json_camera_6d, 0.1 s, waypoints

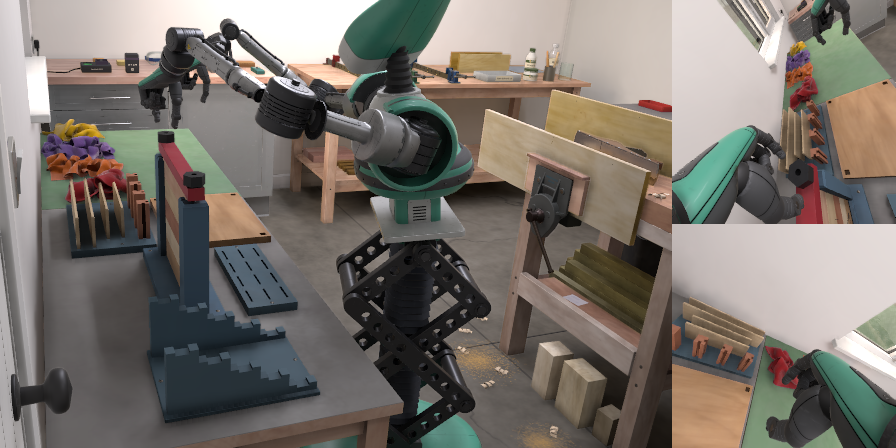R -414 -362 1976, -6 94 33, -99 -3 -11, 31, tips 15 15 124, 15 78 125, 7 43 74, -10 40 66, -22 39 59. L -396 -242 1600, -7 93 37, 72 30 -62, 35, tips 16 -12 124, 15 -81 125, 7 -44 70, -10 -42 61, -22 -40 55. Base. Camera 737, 6 -93 -36
{"right": {"position": [-0.414, -0.362, 1.976], "rotation": [0.099, 0.339, -0.936, -0.993, -0.027, -0.115], "gripper": 0.031, "thumb": [0.015, 0.015, 0.124], "index": [0.015, 0.078, 0.125], "middle": [0.007, 0.043, 0.074], "ring": [-0.010, 0.040, 0.066], "little": [-0.022, 0.039, 0.059]}, "left": {"position": [-0.396, -0.242, 1.600], "rotation": [0.686, -0.224, 0.692, 0.724, 0.296, -0.623], "gripper": 0.035, "thumb": [0.016, -0.012, 0.124], "index": [0.015, -0.081, 0.125], "middle": [0.007, -0.044, 0.070], "ring": [-0.010, -0.042, 0.061], "little": [-0.022, -0.040, 0.055]}, "base": [0.000, 0.000, 0.000]}

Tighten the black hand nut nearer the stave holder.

{"right": {"position": [-0.414, -0.362, 1.975], "rotation": [0.099, 0.340, -0.935, -0.993, -0.027, -0.115], "gripper": 0.032, "thumb": [0.015, 0.014, 0.124], "index": [0.015, 0.079, 0.126], "middle": [0.007, 0.043, 0.074], "ring": [-0.010, 0.041, 0.065], "little": [-0.021, 0.040, 0.059]}, "left": {"position": [-0.386, -0.247, 1.572], "rotation": [0.577, -0.264, 0.773, 0.814, 0.258, -0.520], "gripper": 0.033, "thumb": [0.015, -0.013, 0.124], "index": [0.015, -0.081, 0.125], "middle": [0.007, -0.043, 0.073], "ring": [-0.010, -0.040, 0.065], "little": [-0.021, -0.039, 0.058]}, "base": [0.000, 0.000, 0.000]}
